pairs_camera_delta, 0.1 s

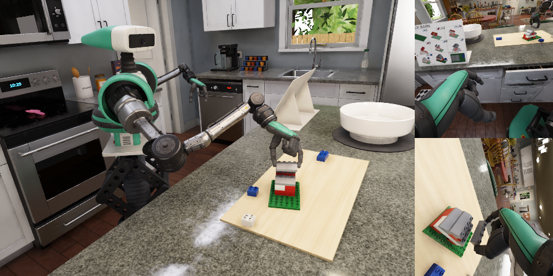R 252 81 914, -6 99 -13, 97 2 -26, 36, tips 15 14 124, 14 85 125, 7 44 63, -10 42 56, -22 42 51. L -50 -215 1619, -6 99 -13, -96 -2 28, 51, tips 15 -2 124, 15 -92 125, 6 -43 74, -10 -40 66, -21 -39 60. Base. Camera 1468, -7 -93 -36

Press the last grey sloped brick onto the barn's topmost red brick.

R: position x=+1 y=+12 z=+9 rotation rx=-0.2 ry=+1.0 rz=+0.8 grip=-15 thumb thumb_x=+3 thumb_y=+43 thumb_z=-15 index index_x=+6 index_y=-48 index_z=-14 middle middle_x=+0 middle_y=+0 middle_z=+0 ring ring_x=+0 ring_y=+0 ring_z=+1 little little_x=+0 little_y=+0 little_z=+0 | L: position x=+0 y=+0 z=+0 grip=-1 thumb thumb_x=+0 thumb_y=+0 thumb_z=+0 index index_x=+0 index_y=+1 index_z=+0 middle middle_x=+0 middle_y=+0 middle_z=-1 ring ring_x=+0 ring_y=-1 ring_z=+1 little little_x=+0 little_y=+0 little_z=+0 | base forward=+0 left=+0 turn_left=+0.0
